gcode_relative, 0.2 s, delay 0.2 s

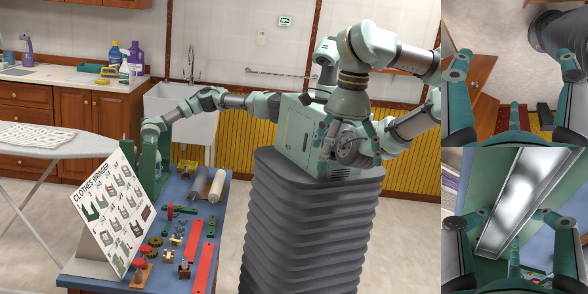R 446 -565 32, -1 1 -100, -88 47 1, 68, tips 0 -50 147, 33 19 146, -32 20 146. L 271 408 528, 0 0 -100, 0 -100 0, 142, tips 0 82 147, 71 -41 147, -71 -41 147. Base. Camera 848 1089 840, -38 -86 -35, -93 37 9

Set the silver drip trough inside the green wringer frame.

T1 G91 G1 X0.0 Y0.0 Z0.0 A0.0 B0.0 C0.0 S65.7
T1 M100 (thumb) 0.0 -13.1 1.2
T1 M100 (index) 1.5 4.9 0.8
T1 M100 (middle) -0.8 6.0 0.9
